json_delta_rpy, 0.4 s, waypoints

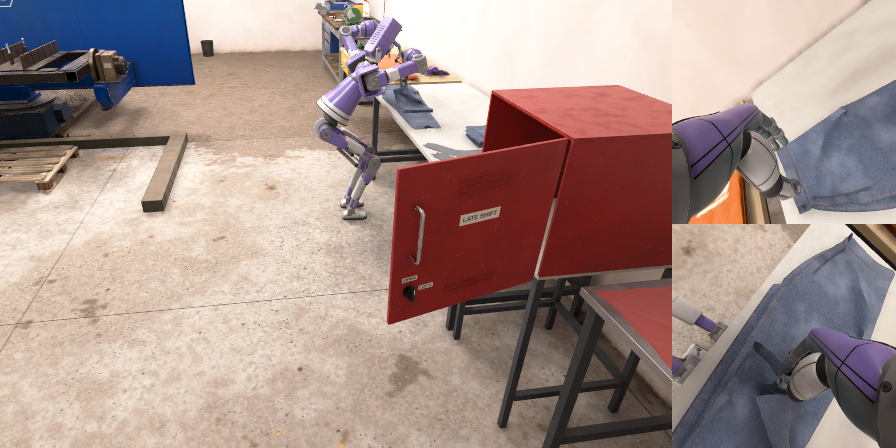R 376 87 904, 0 -58 -82, 0 82 -58, 0, tips 18 52 119, 22 60 126, 5 54 124, -12 51 122. L 386 439 1052, -11 0 -99, -99 0 11, 52, tips 14 -13 124, 21 -80 126, 4 -80 125, -13 -80 122. Base. Camera -580 -3186 1742, 13 86 -50, 99 -14 0

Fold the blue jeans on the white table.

{"right": {"position": {"x": -0.2, "y": 27.8, "z": -53.1}, "rotation": {"roll": -2.1, "pitch": -0.3, "yaw": -0.1}, "thumb": {"thumb_x": 3.6, "thumb_y": 28.2, "thumb_z": -19.1}, "index": {"index_x": -3.2, "index_y": -28.5, "index_z": -14.0}, "middle": {"middle_x": 0.3, "middle_y": -11.1, "middle_z": -6.0}, "ring": {"ring_x": 0.0, "ring_y": -0.2, "ring_z": -0.1}}, "left": {"position": {"x": 0.0, "y": 0.0, "z": -0.1}, "rotation": {"roll": -0.1, "pitch": 0.0, "yaw": 0.0}, "grip": 0.55, "thumb": {"thumb_x": 0.1, "thumb_y": 0.3, "thumb_z": 0.0}, "index": {"index_x": 0.0, "index_y": -0.2, "index_z": 0.0}, "middle": {"middle_x": 0.1, "middle_y": 0.0, "middle_z": 0.0}, "ring": {"ring_x": 0.1, "ring_y": 0.0, "ring_z": 0.0}}}
